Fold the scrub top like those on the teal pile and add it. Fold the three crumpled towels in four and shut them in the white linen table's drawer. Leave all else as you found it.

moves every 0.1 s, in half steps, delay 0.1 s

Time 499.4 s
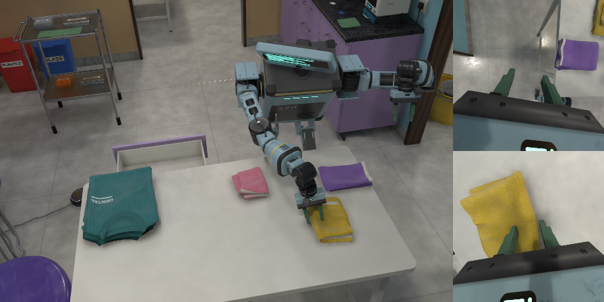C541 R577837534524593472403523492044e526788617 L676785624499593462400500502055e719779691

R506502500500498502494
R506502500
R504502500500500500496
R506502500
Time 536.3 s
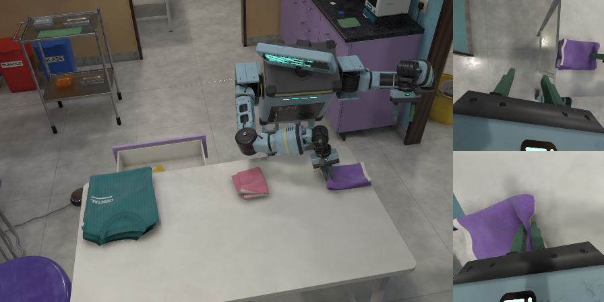C541 R599836592524595481403523492012e512801617 L677785624499593462400500502055e719779691

R498508500500500502494
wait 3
R498494500
R496478500
R496460498498500500500
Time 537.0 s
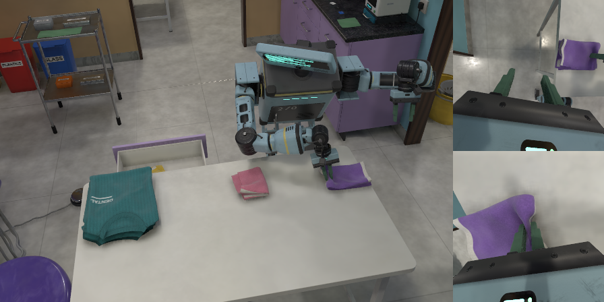C541 R599835592524595481403523492011e512801617 L677785624499593462400500502055e719779691

R496444498
R496436498498500498500
R498434498496500498500
R498434496496502498500e498460496
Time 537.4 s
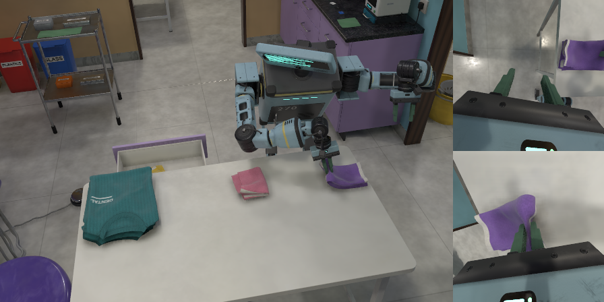C541 R598823592525595479403524492011e512796616 L676785624499593462400500502055e719779691

R496436496496500498500
R496436496494500498500
R496436496494500498500
R496436496494500498500
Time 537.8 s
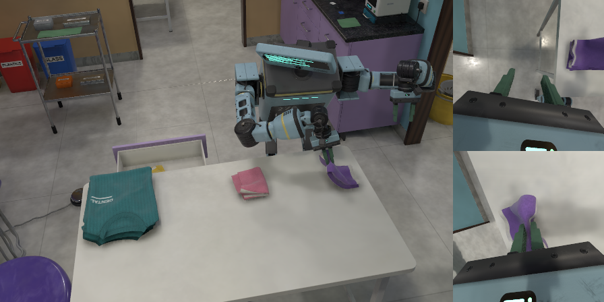C541 R597809591526593476404525491011e512788616 L676785624499593462400500502055e719779691

R494436496494500498500
R488438495
R481442492496500500500
R475442492496500500500
